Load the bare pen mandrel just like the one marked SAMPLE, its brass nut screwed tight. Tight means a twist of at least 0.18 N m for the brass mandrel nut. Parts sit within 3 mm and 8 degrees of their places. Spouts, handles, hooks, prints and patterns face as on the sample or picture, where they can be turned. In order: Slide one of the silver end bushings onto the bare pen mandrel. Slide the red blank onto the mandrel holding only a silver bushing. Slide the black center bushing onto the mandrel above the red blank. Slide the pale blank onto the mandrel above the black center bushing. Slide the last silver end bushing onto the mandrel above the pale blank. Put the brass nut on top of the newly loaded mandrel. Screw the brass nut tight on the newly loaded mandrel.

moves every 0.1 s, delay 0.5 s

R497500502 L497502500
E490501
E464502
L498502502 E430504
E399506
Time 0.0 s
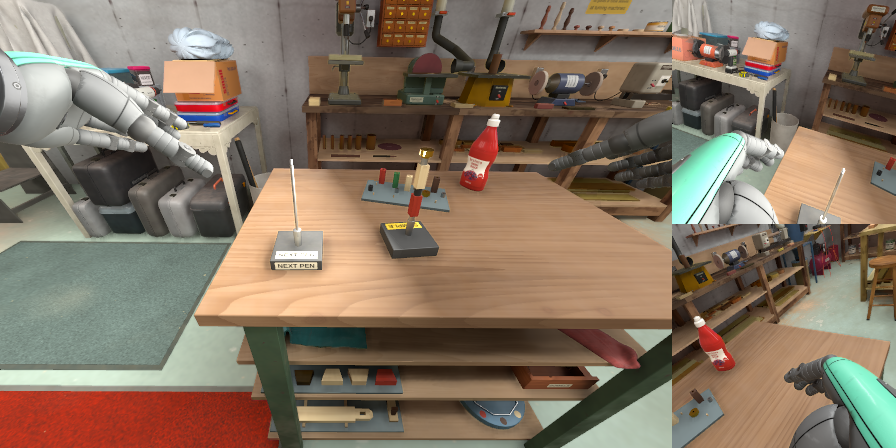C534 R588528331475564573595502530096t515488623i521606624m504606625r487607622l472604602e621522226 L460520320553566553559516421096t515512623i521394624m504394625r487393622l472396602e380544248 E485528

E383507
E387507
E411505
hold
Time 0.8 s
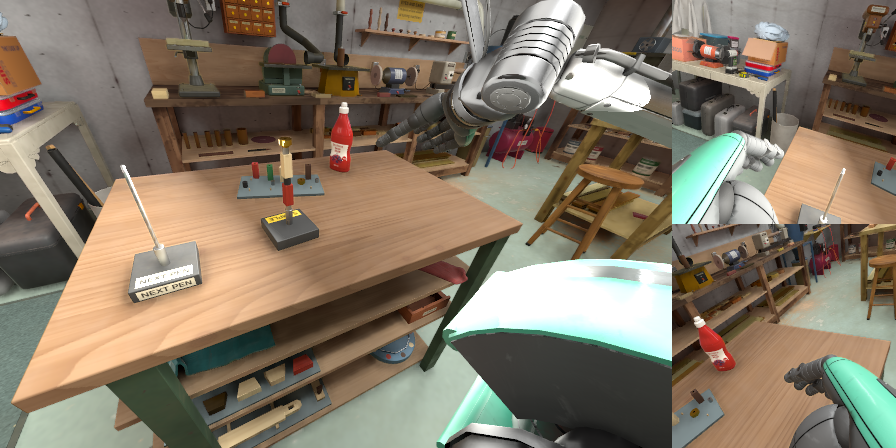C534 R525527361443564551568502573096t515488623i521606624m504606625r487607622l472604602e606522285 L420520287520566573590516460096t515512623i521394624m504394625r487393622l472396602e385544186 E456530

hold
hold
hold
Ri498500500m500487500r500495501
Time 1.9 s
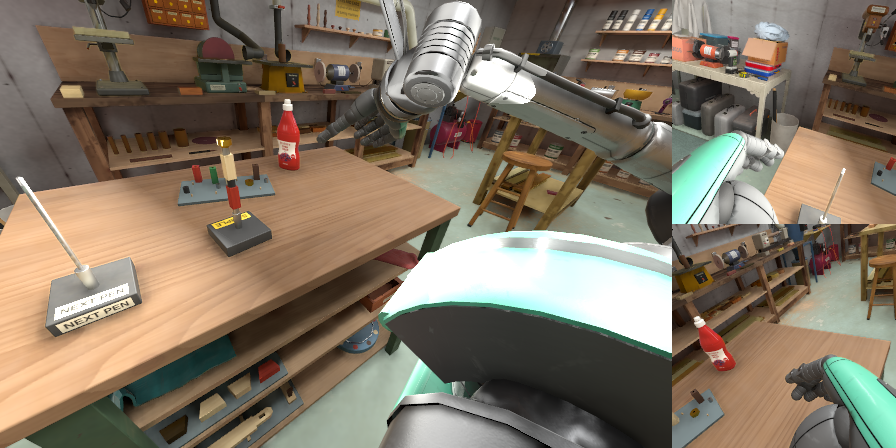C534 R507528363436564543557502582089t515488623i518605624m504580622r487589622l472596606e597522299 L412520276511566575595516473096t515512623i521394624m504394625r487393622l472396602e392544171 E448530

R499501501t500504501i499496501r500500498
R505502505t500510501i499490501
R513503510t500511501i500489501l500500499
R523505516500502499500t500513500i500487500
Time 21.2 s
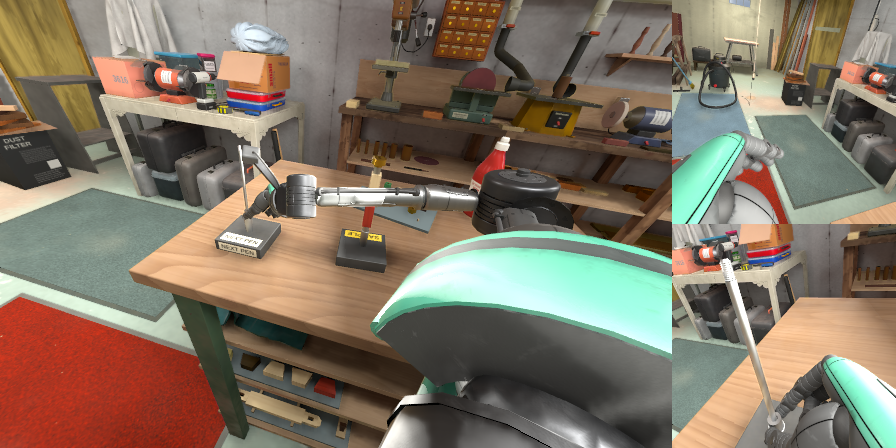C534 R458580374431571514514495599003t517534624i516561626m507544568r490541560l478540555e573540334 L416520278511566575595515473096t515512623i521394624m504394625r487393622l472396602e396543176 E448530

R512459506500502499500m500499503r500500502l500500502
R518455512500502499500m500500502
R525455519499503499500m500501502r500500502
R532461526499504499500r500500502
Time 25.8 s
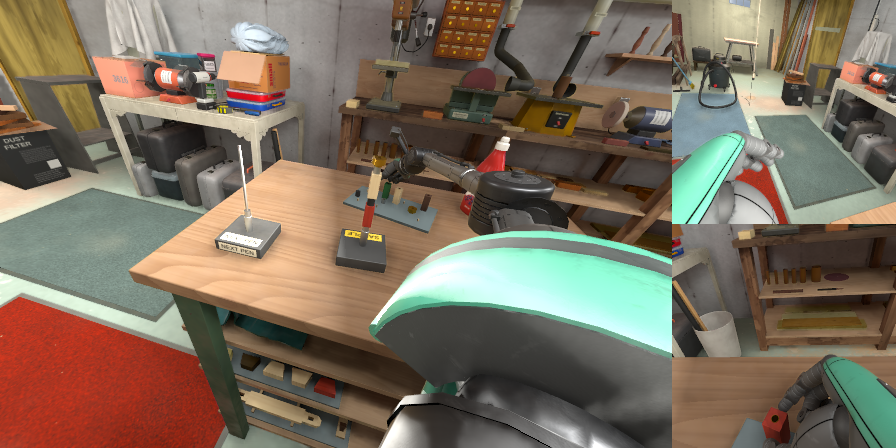C534 R546587454443577527545502589015t515526624i515568626m507544574r490540566l479539560e572541334 L416520278511566575595515473096t515512623i521394624m504394625r487393622l472396602e396543176 E448530

Rt500505498i501494497m500500497r500500497l500500497
hold
Rt500509498i501493498m500500497r500500497
Rm500500497r500500497l501501498
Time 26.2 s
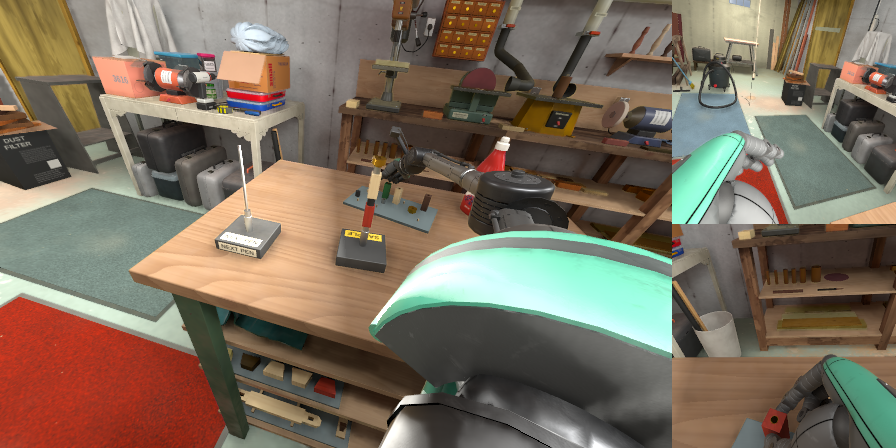C534 R546587454443577527545501589008t515529625i516562626m507544574r490540566l479539560e572541334 L416520278511566575595515473096t515512623i521394624m504394625r487393622l472396602e396543176 E448530

hold
Ri501492499m500500497r499501498l501501498
hold
R500496500t501507499i501491498m500500497r500501498l500500498
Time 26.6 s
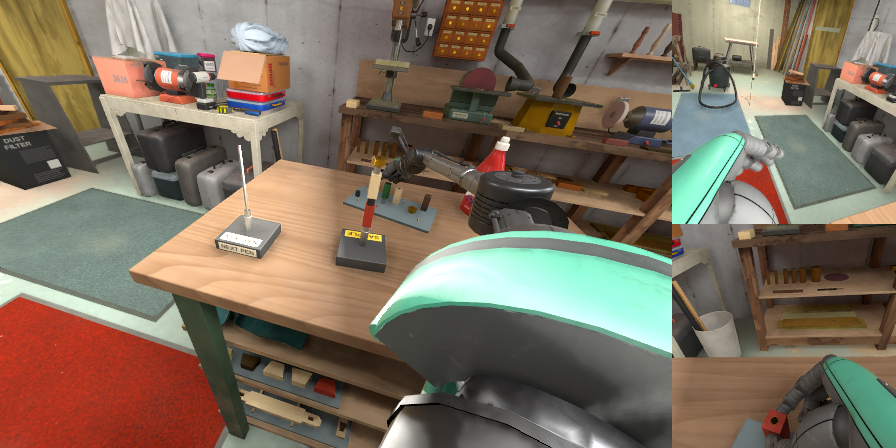C534 R546587454443577527545502589008t515529624i516561625m507544571r491540563l478539557e572541334 L416520278511566575595515473096t515512623i521394624m504394625r487393622l472396602e396543176 E448530

R500489500
R497484498
R494483494
R486483487501499500500
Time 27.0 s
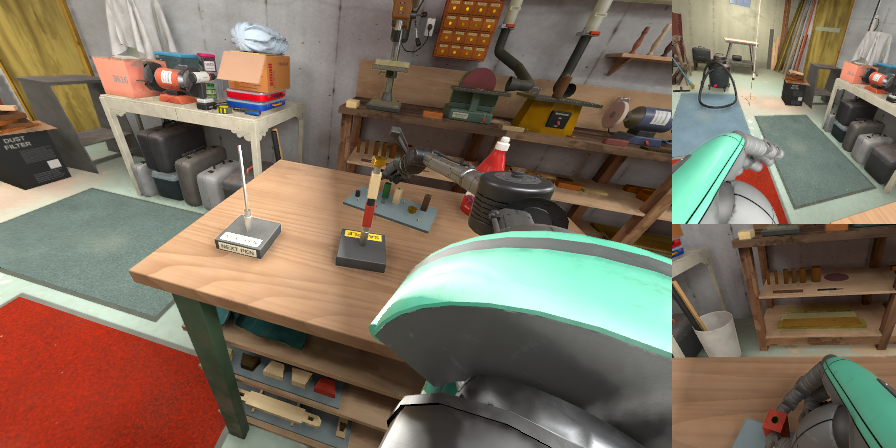C534 R546587454443577527545501589007t515531624i515561626m507544568r490540561l479541555e572541334 L416520278511566575595515473096t515512623i521394624m504394625r487393622l472396602e396543176 E448530

R477480479
R469478472500497500500
R465475468499496500500
R462474466499495500500
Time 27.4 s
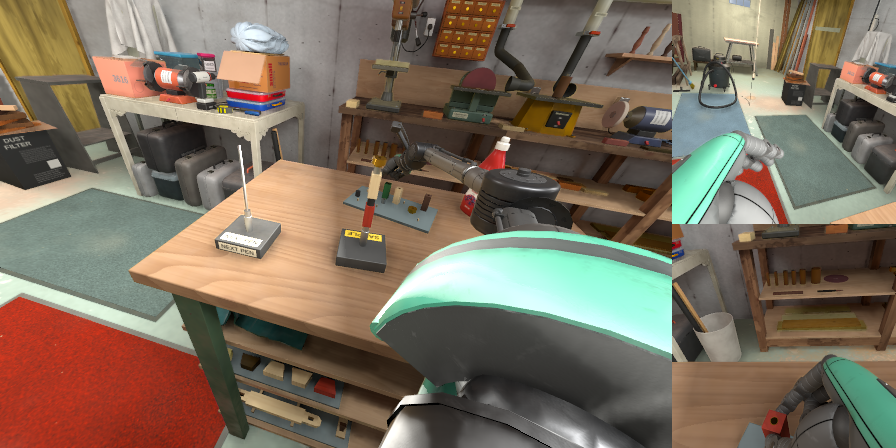C534 R545583453443577528545501589007t514530625i515560626m507544566r491541559l479540554e572540334 L416520278511566575595515473096t515512623i521394624m504394625r487393622l472396602e396543176 E448530

R461474465500495500500e513495490
R461475465500495501500
R461475465499494501500
R461476465499494500500
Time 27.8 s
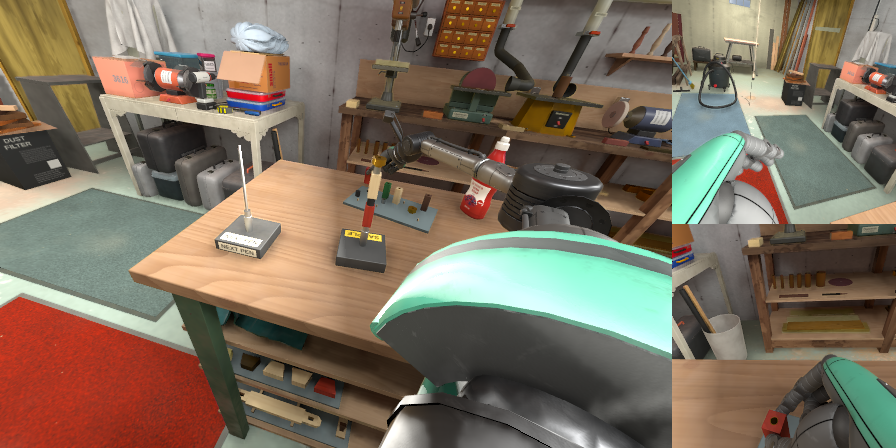C534 R537576446443577528544501590007t514530625i515560626m507544566r491541559l479540554e580536329 L416520278511566575595515473096t515512623i521394624m504394625r487393622l472396602e396543176 E448530

R461476465499493500500
R461476466500493500500
R461475466500494500500
R461475465500494500500
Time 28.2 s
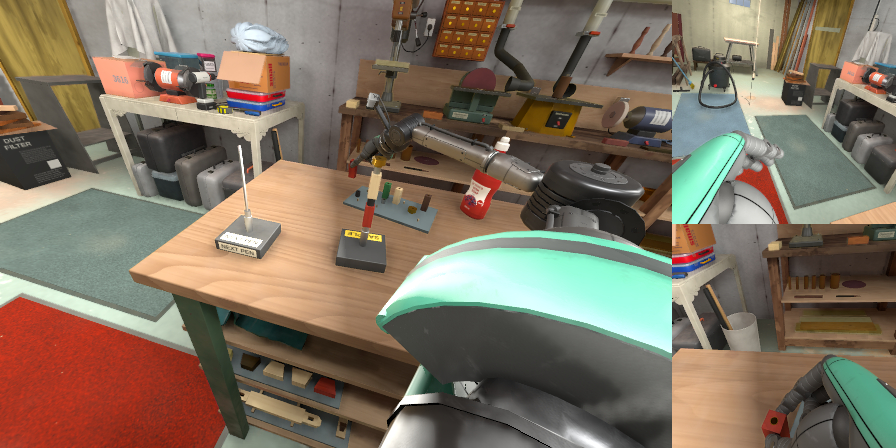C534 R522566432441577525539500592007t514530625i515560626m507544566r491541559l479540554e586533324 L416520278511566575595515473096t515512623i521394624m504394625r487393622l472396602e396543176 E448530

R461476465499493500500
R462476466499493500500
R461477466499494500500
R461477466500495500500
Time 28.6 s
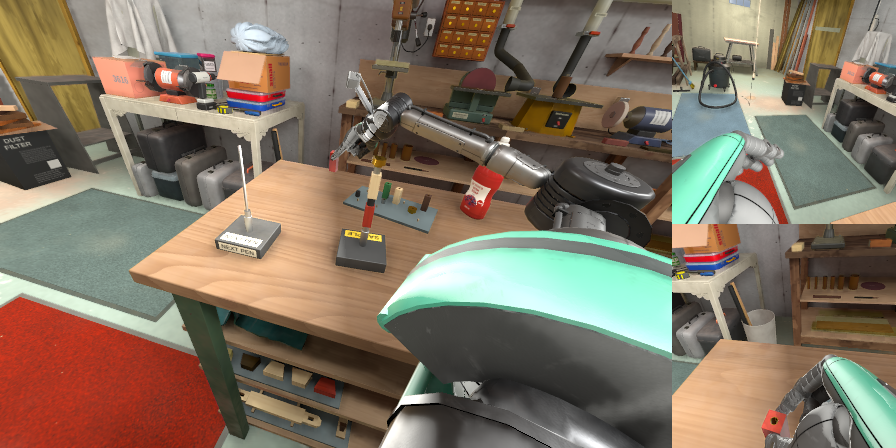C534 R505555416440577519530500595007t514530625i515560626m507544566r491541559l479540554e587532323 L416520278511566575595515473096t515512623i521394624m504394625r487393622l472396602e396543176 E448530

R461477465500495500500
R461477465500495500500
R461477465500495500500t502508498i501493498r499501500
R462479467500496500500e468500518
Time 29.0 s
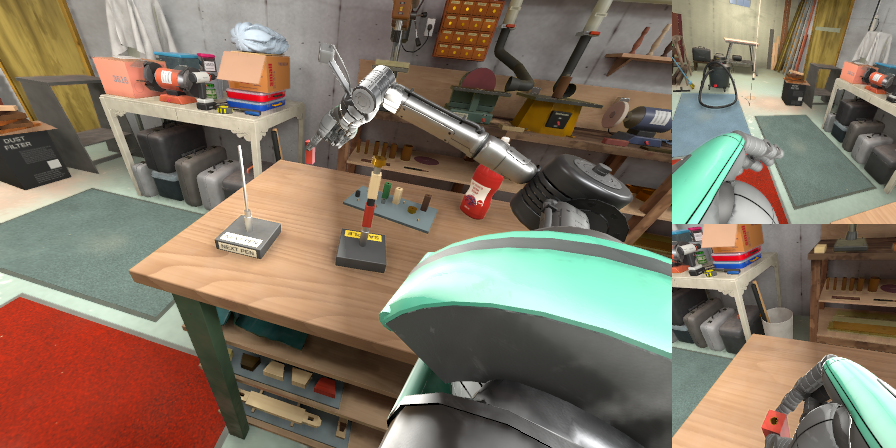C534 R489545402438577513522501597007t514530625i515560626m507544566r491541559l479540554e583533326 L416520278511566575595515473096t515512623i521394624m504394625r487393622l472396602e396543176 E448530

R465481469499497500500e467499515
R471484474500498500500e471498512
R480491481
R488495489500499501500
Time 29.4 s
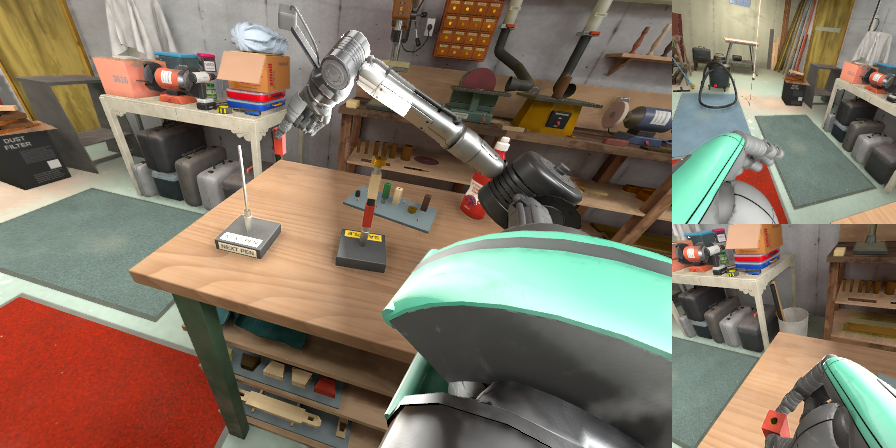C534 R475536390438578510517501599007t514530625i515560626m507544566r491541559l479540554e575535332 L416520278511566575595515473096t515512623i521394624m504394625r487393622l472396602e396543176 E448530

hold
hold
hold
R500500500
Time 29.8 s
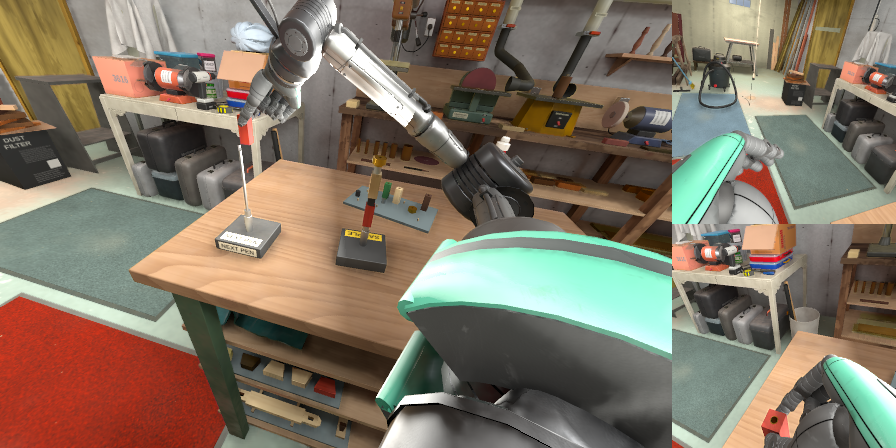C534 R460528376438578508512500599007t515530625i515561626m507544566r490542559l479540554e562535339 L416520278511566575595515473096t515512623i521394624m504394625r487393622l472396602e396542177 E448530

hold
R500502500
R501505500501499501500
R502506500
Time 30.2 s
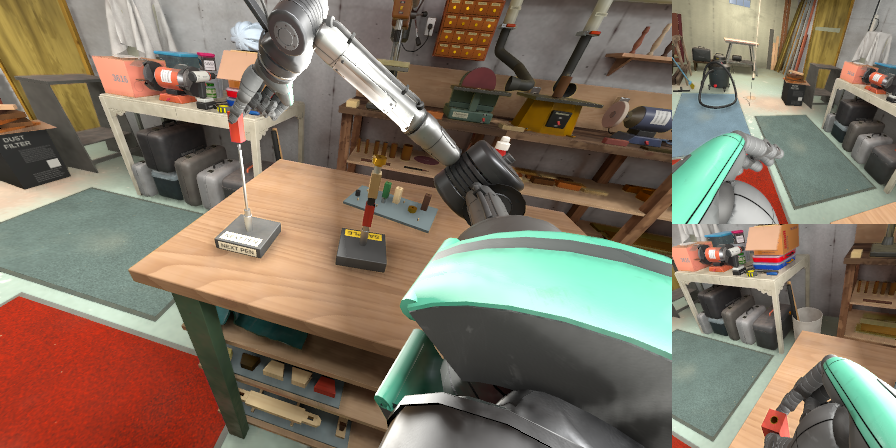C534 R458527374437577507512501599007t515530625i515561626m507544566r490542559l479540554e559535339 L416520278511566575595515473096t515512623i521394624m504394625r487393622l472396602e396542177 E448530

R501505500
R500504499
R500504500
hold
R500501500
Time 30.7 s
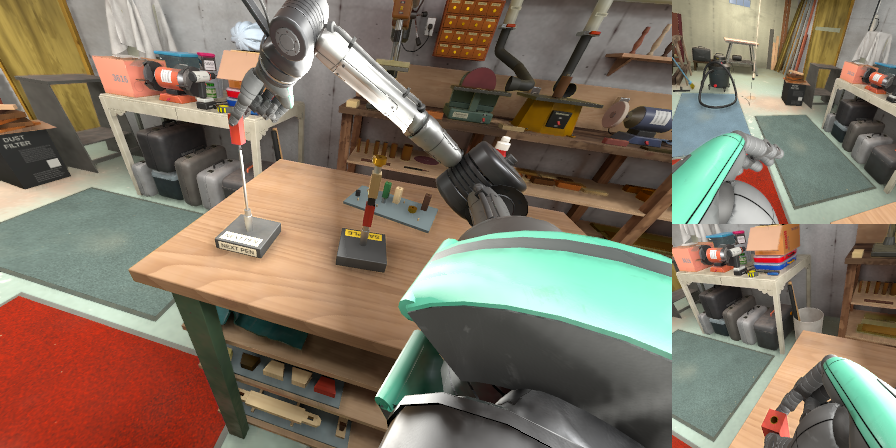C534 R458528374436577507511500599007t515530625i515561626m507544566r490542559l479540554e560535339 L416520278511566575595515473096t515512623i521394624m504394625r487393622l472396602e396542177 E448530

hold
hold
R500502501
R500504502
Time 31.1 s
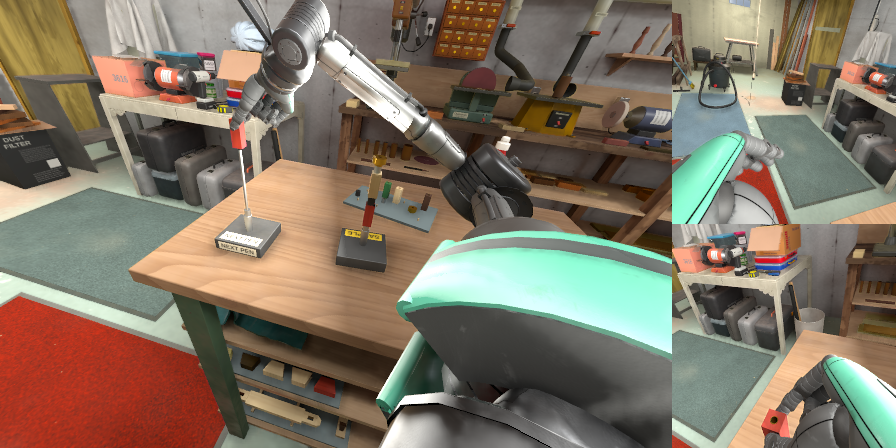C534 R458530374436577507511500599007t515530625i515561626m507544566r490542559l479540554e561535339 L416520278511566575595515473096t515512623i521394624m504394625r487393622l472396602e396542177 E448530

R499504501
R498502499
R499502497
R500501496
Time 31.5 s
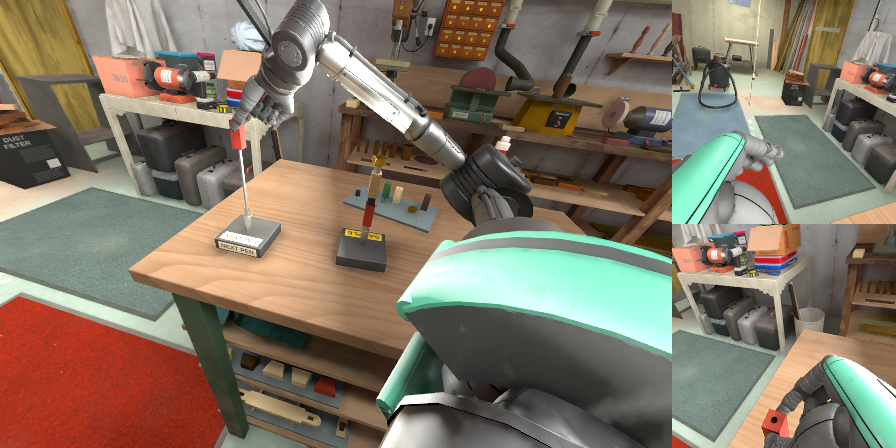C534 R458530374436577507511500599007t515530625i515561626m507544566r490542559l479540554e561535339 L416520278511566575595515473096t515512623i521394624m504394625r487393622l472396602e396542177 E448530

R502500497
R503500499
R503500501
R502500502
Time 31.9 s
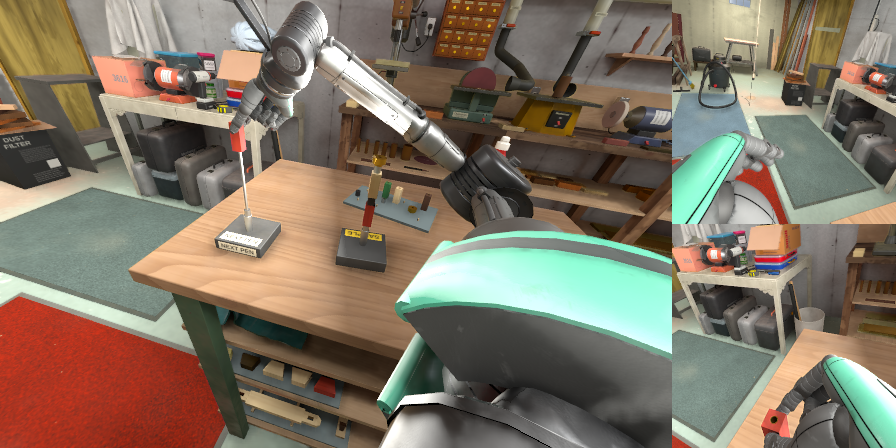C534 R458532374436577507511500599007t516530625i515561626m507544566r490542559l479540554e562536339 L416520278511566575595515473096t515512623i521394624m504394625r487393622l472396602e396542177 E448530

R500500502
R498501502
R498502500t500508498i502492497
R499503498
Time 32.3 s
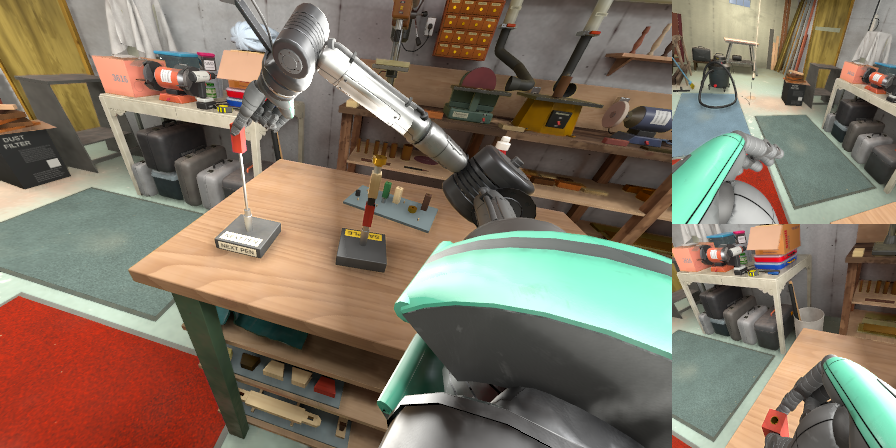C534 R458532374436577507511500599007t515530625i515561626m507544566r490542559l479540554e563536338 L416520278511566575595515473096t515512623i521394624m504394625r487393622l472396602e396542177 E448530

hold
hold
R501500500
hold
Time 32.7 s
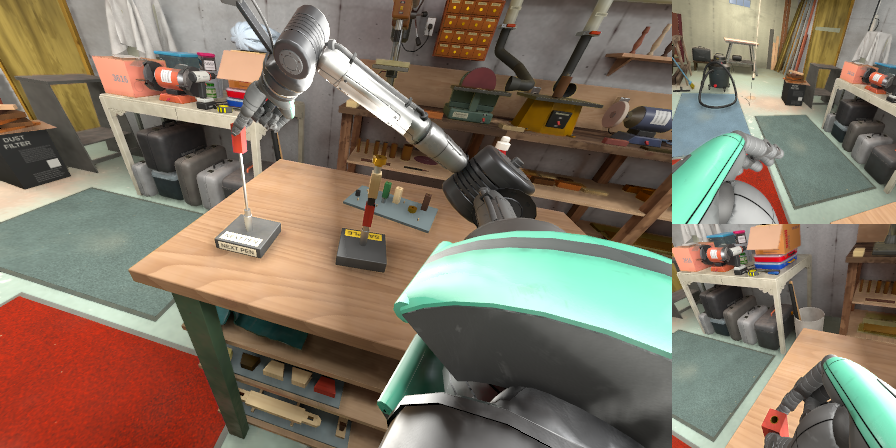C534 R458533375436577507511500599007t516530625i515561626m507544566r490542559l479540554e563536338 L416520278511566575595515473096t515512623i521394624m504394625r487393622l472396602e396542177 E448530

hold
R500507500
R500516500
R500527500
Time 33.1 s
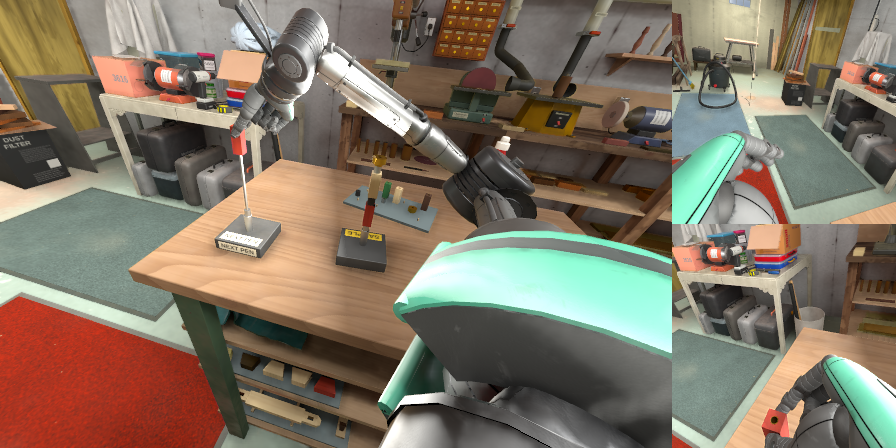C534 R458533374436577507511500599007t515530625i516561626m507544566r490542559l479540554e563536338 L416520278511566575595515473096t515512623i521394624m504394625r487393622l472396602e396542177 E448530

R500533500
R500537500
R501537500
R501537500
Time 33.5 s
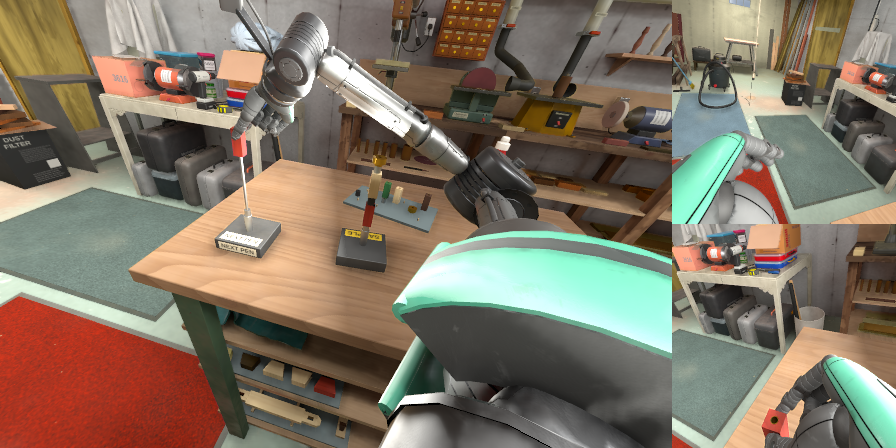C534 R458535374436577507511500599007t515530625i516561626m507544566r490542559l479540554e563536338 L416520278511566575595515473096t515512623i521394624m504394625r487393622l472396602e396542177 E448530

R500536499
R500533500
R501527500
R501518500
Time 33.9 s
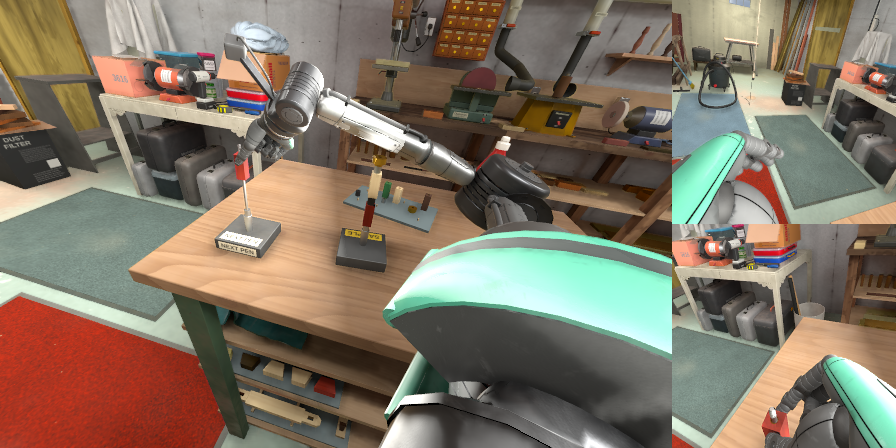C534 R458549374436577507511500599007t515531625i516561626m507544566r490542559l479540554e567538336 L416520278511566575595515473096t515512623i521394624m504394625r487393622l472396602e396542177 E448530

R500510500
R500504500
hold
hold
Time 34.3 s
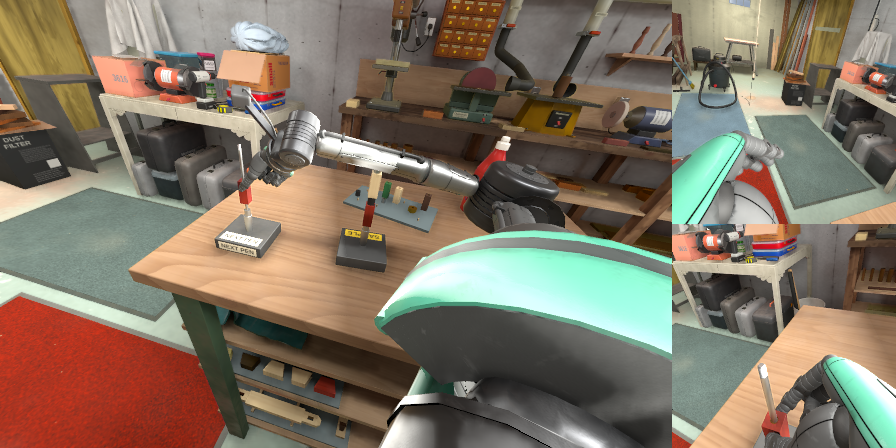C534 R458563374436577507511500599007t515530625i516561626m507544566r490542559l479540554e571539335 L416520278511566575595515473096t515512623i521394624m504394625r487393622l472396602e396542177 E448530

R500501500t501504499i500496499
Rt499500500i499500500
Rt500499500i500501500
R501499500t499498500i500502500
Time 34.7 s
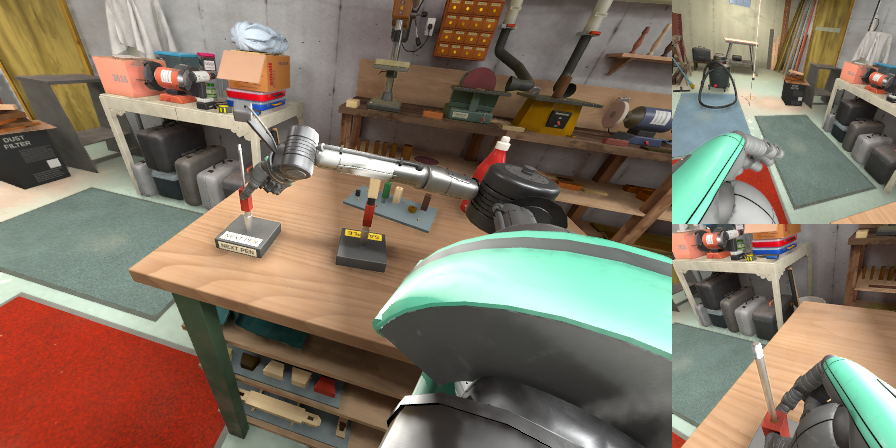C534 R458567374436576507511500599007t515531625i516561626m507544566r490542559l479540554e571539334 L416520278511566575595515473096t515512623i521394624m504394625r487393622l472396602e396542177 E448530

R506495499t500498500i501502500
R512489499t500497500i500503500
R517485501t500496500i500506500m500500502r500500502l500500502
R520484506t500497500i499505500m500499505r500499505l500500503
R526483515500502500500m499500506l500500503
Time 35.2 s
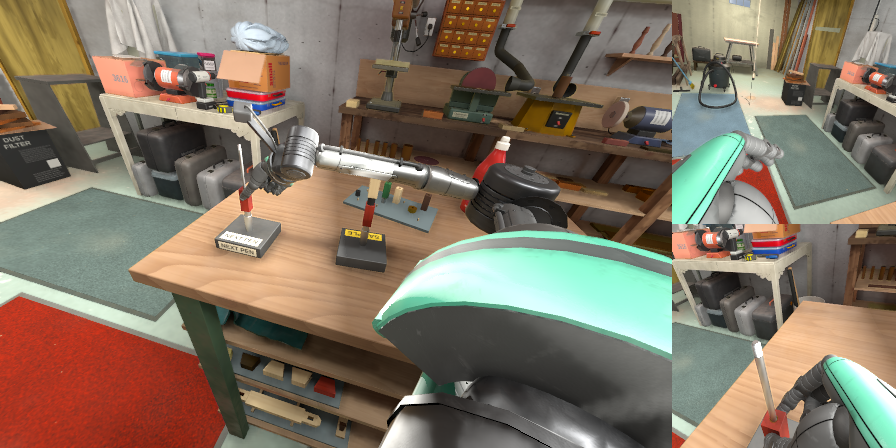C534 R458567374436576507511500599009t515529625i516562626m507544566r490542559l479540554e571539334 L416520278511566575595515473096t515512623i521394624m504394625r487393622l472396602e396542177 E448530

R532481524500504500500m499500505r500498503
R537481532500505500500r500500502l500500502
R539482536500506500500m500500502r500500502
R540484539500508500500t500501500
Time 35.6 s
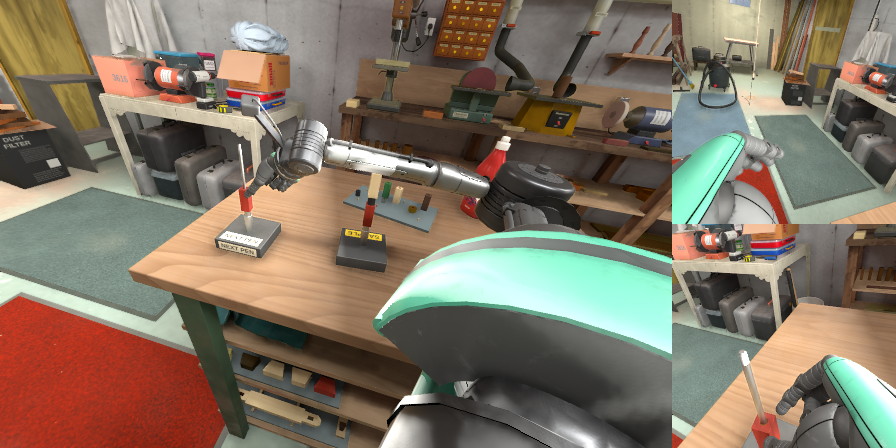C534 R462564374436576507511500599013t515526625i516566626m507544566r490542559l478540554e575537332 L416520278511566575595515473096t515512623i521394624m504394625r487393622l472396602e396542177 E448530

R541487540500509500500
R541490540500509500500m500500501l501499501
R541492541500509499500
R540496541500510499500
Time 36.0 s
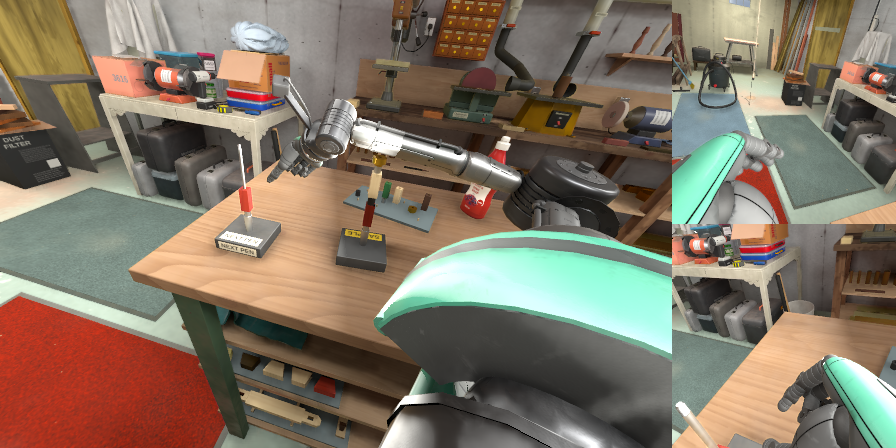C534 R475557383436576510515500599017t515525625i516569626m506544573r490540564l478540557e582533327 L416520278511566575595515473096t515512623i521394624m504394625r487393622l472396602e396542177 E448530

R540500542500511500500
R539505542500511500500e498505503
R539509541500510500500
R537516540500510500500
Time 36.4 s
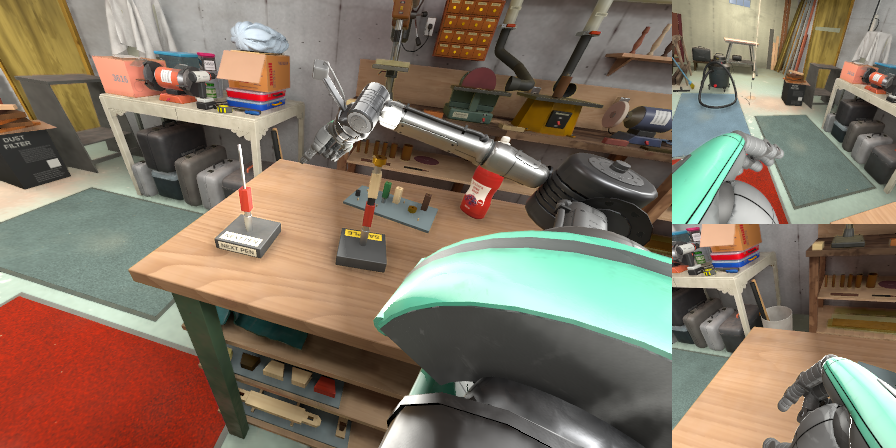C534 R489552397437576516525501597016t515525625i516569626m506544574r490540566l478540558e587531323 L416520278511566575595515473096t515512623i521394624m504394625r487393622l472396602e396542177 E448530

R536525538500510499500
R531532534500510499500
R527540530500509499500
R521548524500508500500
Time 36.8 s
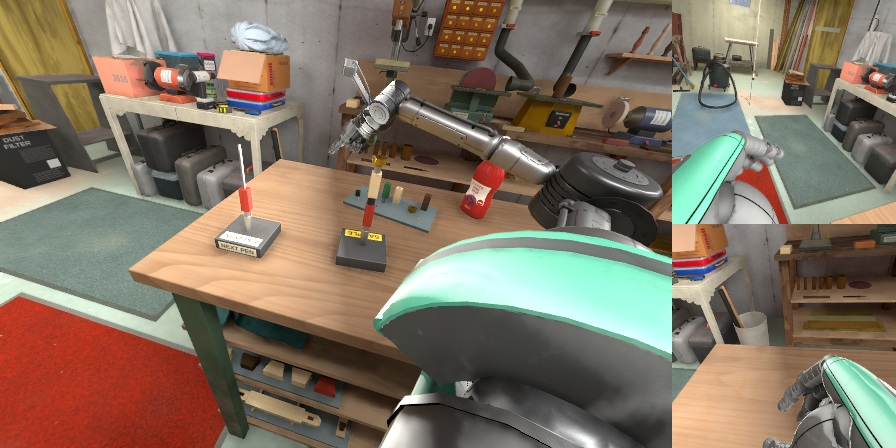C534 R507552417441577524539501592016t515525625i516569626m506543574r490540566l479539559e587531323 L416520278511566575595515473096t515512623i521394624m504394625r487393622l472396602e396542177 E448530

R516552518501508500500
R509549511501506500500
R505543505500504500500
R502533502500502500500
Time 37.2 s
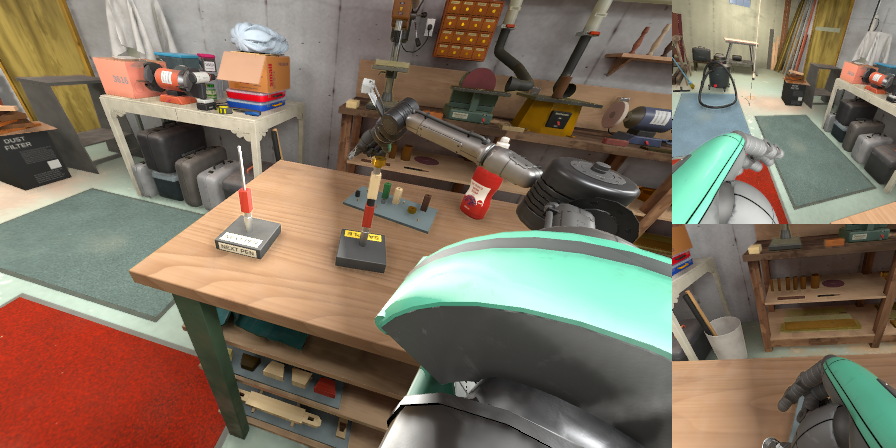C534 R522561433445578531551501586016t515526625i516569626m506543574r490540566l479539559e584533326 L416521278511566575595515473096t515512623i521394624m504394625r487393622l472396602e396543176 E448530

R501522500
R500511500
hold
hold
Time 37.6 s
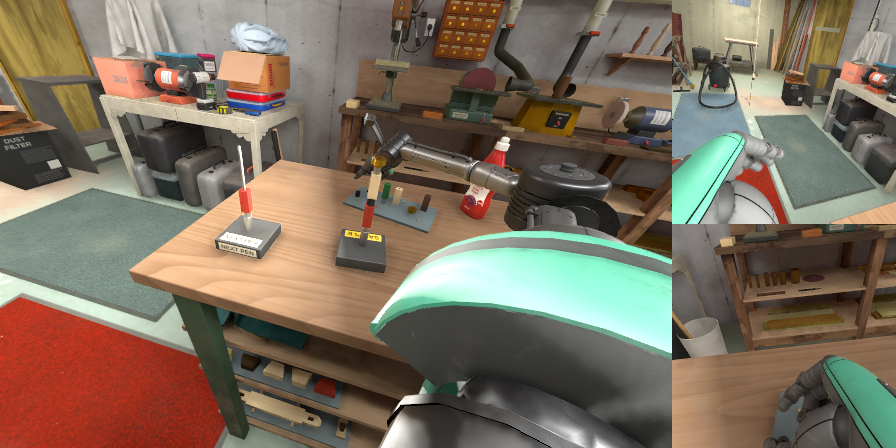C534 R529580441449577537560501580016t515526625i516569626m506543574r490540566l479539559e581536328 L416520278511566575595515473096t515512623i521394624m504394625r487393622l472396602e396543176 E448530

hold
R500505499
R500510499500501500500
R500512499
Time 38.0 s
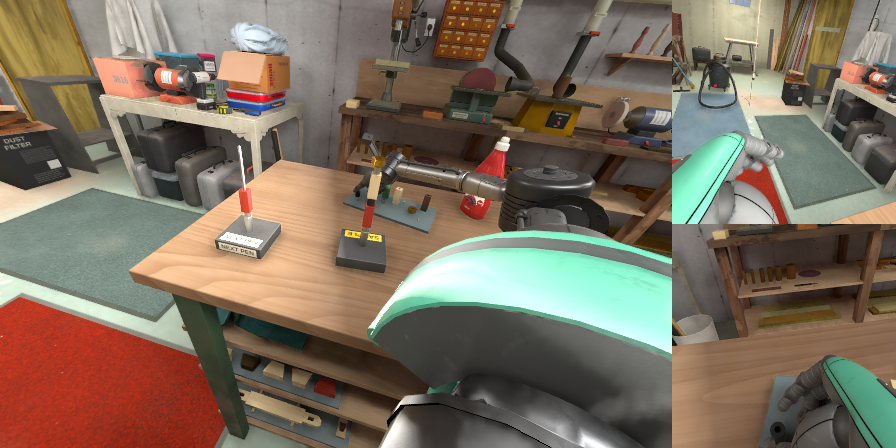C534 R530590441449577538561501579016t515526625i516569626m506543574r490540566l479539559e579537329 L416520278511566575595515473096t515512623i521394624m504394625r487393622l472396602e396543176 E448530

R500509500
R500506500
R500502500
hold
hold
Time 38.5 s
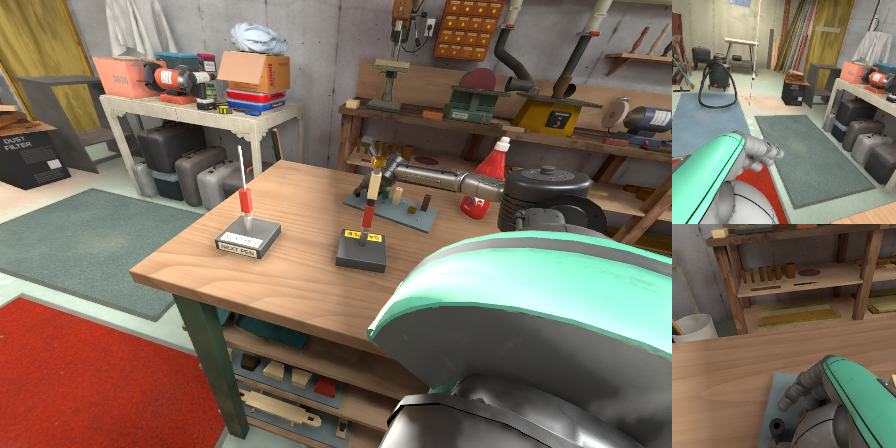C534 R530592441449577538561501579016t515526625i516569626m506543574r490540566l479539559e579537330 L416521278511566575595515473096t515512623i521394624m504394625r487393622l472396602e396543176 E448530

Rt500506500i500493500
hold
Rt500506500i500493500
Rt500506499i500493499
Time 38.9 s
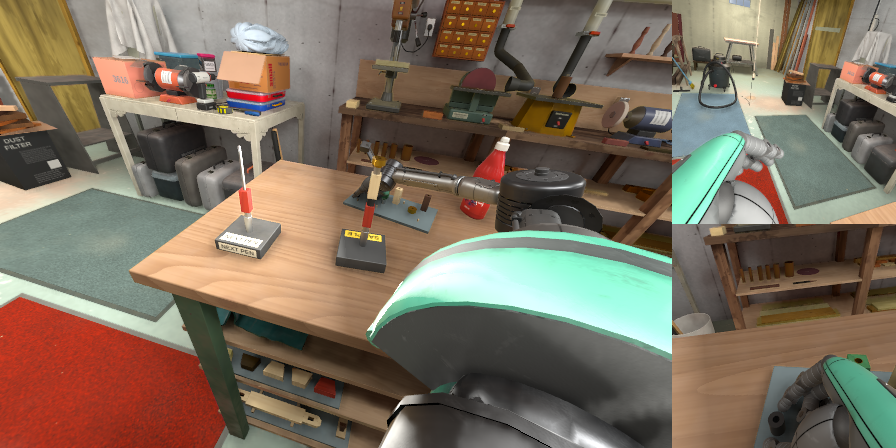C534 R530595441450577539562501579016t515526625i516569626m506543574r490540566l479539559e578538330 L416521278511566575595515473096t515512623i521394624m504394625r487393622l472396602e396543176 E448530

Rt500505500i501493500
Rt500501499i500497499
Rt500505498i501494498m500500499r500500499
Rt500507497m500500497r500500497l500500497
Rt501508498i501494498
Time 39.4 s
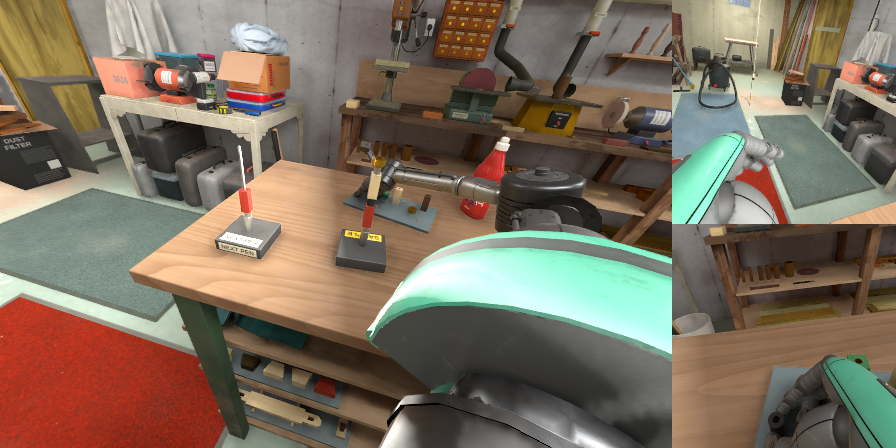C534 R530595441450577539562501579007t515531625i516563626m506543574r490540566l479539559e578538330 L416521278511566575595515473096t515512623i521394624m504394625r487393622l472396602e396543176 E448530

Rm500500497r500500497
Rm500500497r500500497l501501498
Rm500500497l501501498
hold
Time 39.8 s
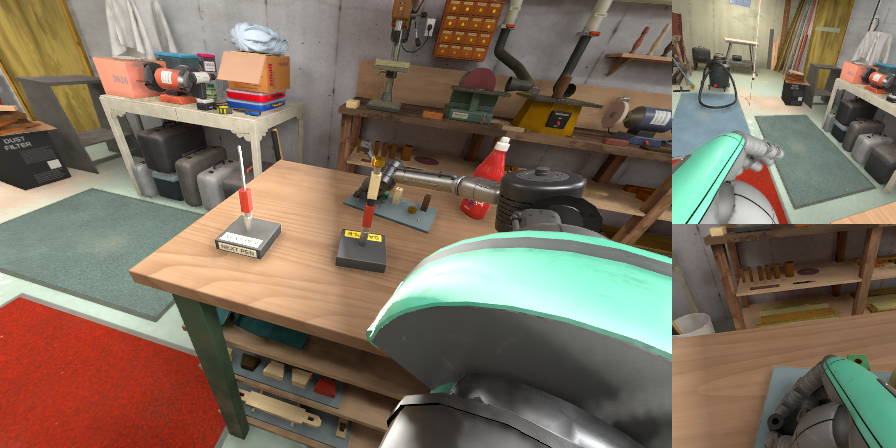C534 R530595441450577539562501579005t515532625i516560626m506544574r490540566l479539559e578538330 L416521278511566575595515473096t515512623i521394624m504394625r487393622l472396602e396543176 E448530

R500498500m500500497r500501498l500500499
R500492500
R500483500
R500470499
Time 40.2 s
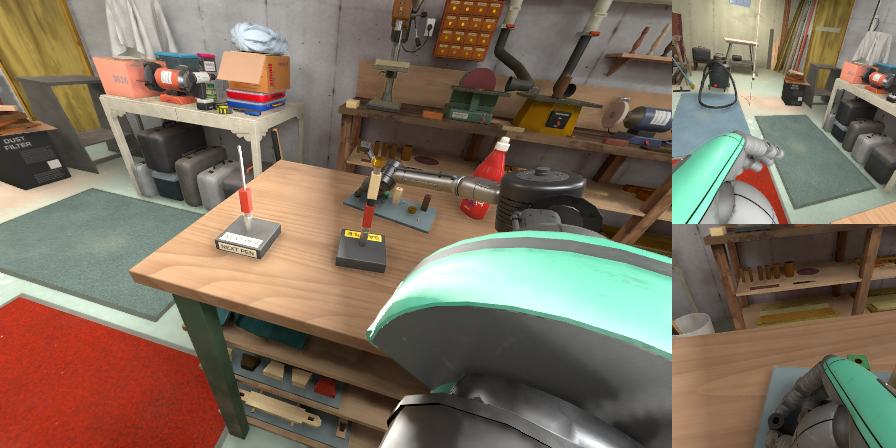C534 R530595441450577539562501579004t515533624i516560626m506544570r490540562l479540555e578538330 L416521278511566575595515473096t515512623i521394624m504394625r487393622l472396602e396543176 E448530

R499460498
R494452494500498500500
R488449489500497500500
R481450483500496500500
R476454478500495500500
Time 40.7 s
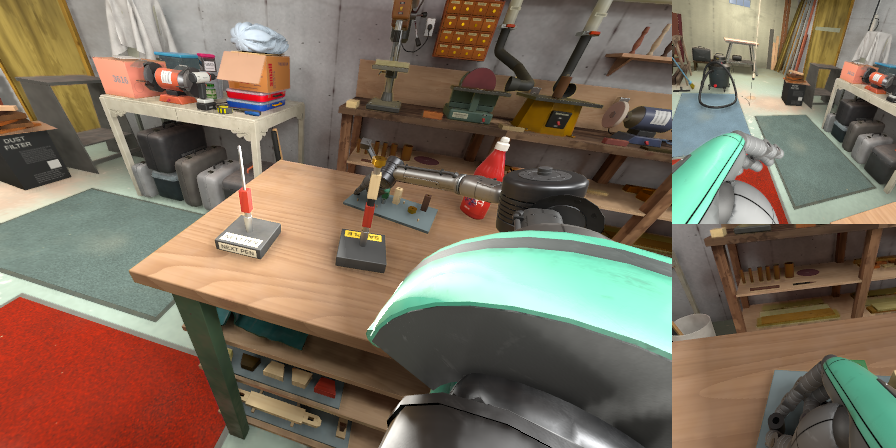C534 R530592441450577539562501579004t515533624i516560626m506544567r490541560l479540554e579537330 L416521278511566575595515473096t515512623i521394624m504394625r487393622l472396602e396543176 E448530

R472460474500494500500
R469464471500494500500
R466469469500494500500
R464472467500494500500
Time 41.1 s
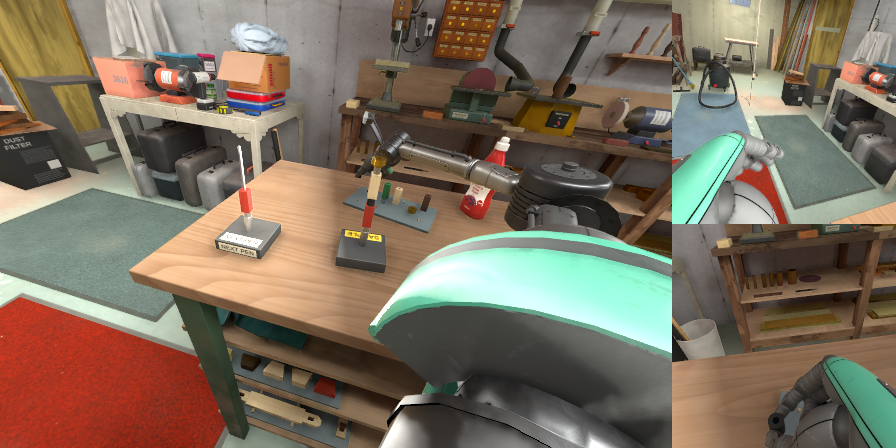C534 R527574439449577538560501580004t515533624i516560626m506544567r490541560l479540554e582535328 L416520278511566575595515473096t515512623i521394624m504394625r487393622l472396602e396543176 E448530

R463476466499494500500
R462478465499494500500
R461480465500493500500
R461482464500493500500
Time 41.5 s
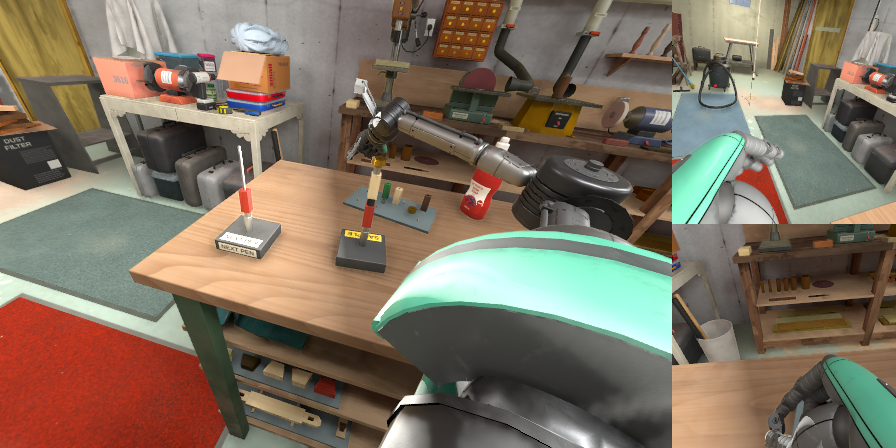C534 R517558429447577534554500584004t515533624i516560626m506544567r490541560l479540554e583533326 L416521278511566575595515473096t515512623i521394624m504394625r487393622l472396602e396543176 E448530

R460484463499494500500
R460486463499494500500
R460488463500494500500
R460489463500494500500e477505514
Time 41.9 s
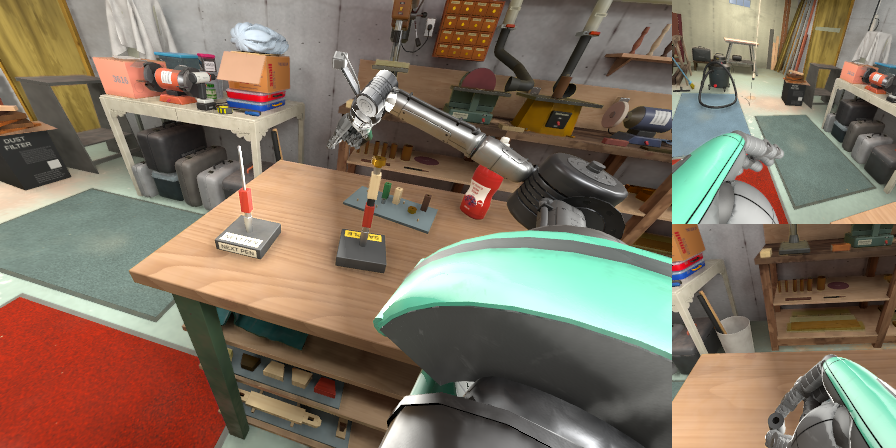C534 R502547415444578530548501588004t515533624i516560626m506544567r490541560l479540554e582533327 L416521278511566575595515473096t515512623i521394624m504394625r487393622l472396602e396543176 E448530

R459491463500495500500e474503515
R459491463500495501500
R462495465500496500500
R467496469499497500500
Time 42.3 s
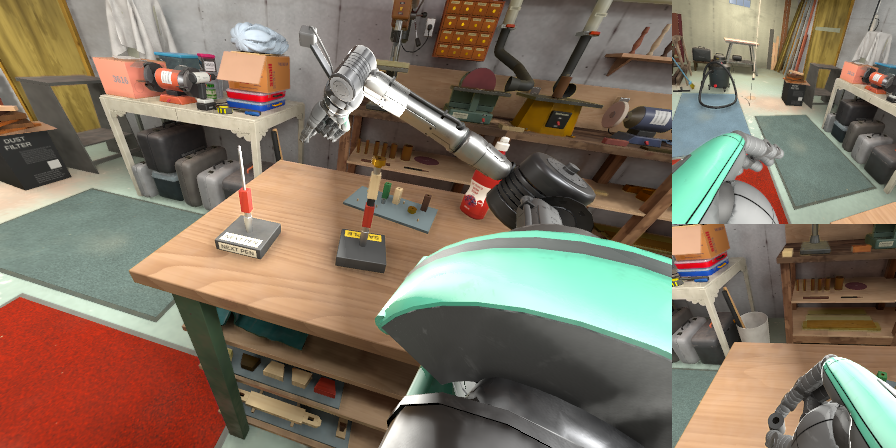C534 R486540400442578525540501592004t515533624i516560626m506544567r490541560l479540554e576535332 L416521278511566575595515473096t515512623i521394624m504394625r487393622l472396602e396543176 E448530

R475499477
R483501485
R492502492
hold
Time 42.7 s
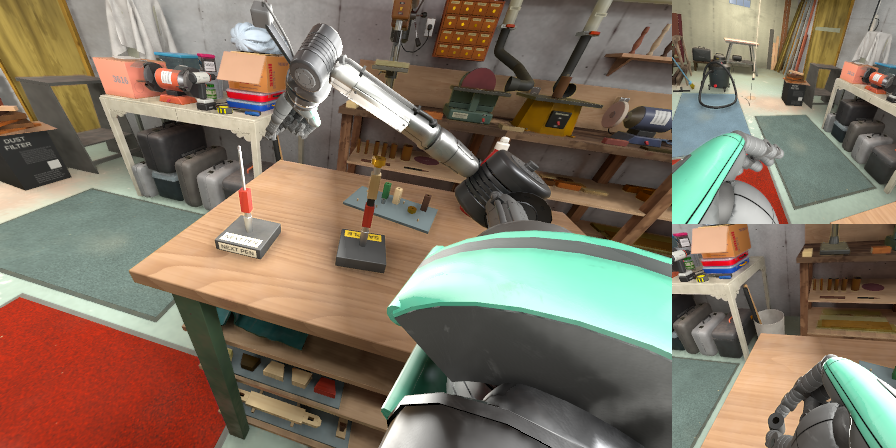C534 R469536385440577521533500594004t515533624i516560626m506544567r490541560l479540554e566536337 L416521278511566574595515473096t515512623i521394624m504394625r487393622l472396602e396543176 E448530

hold
hold
R500502500
R500504500
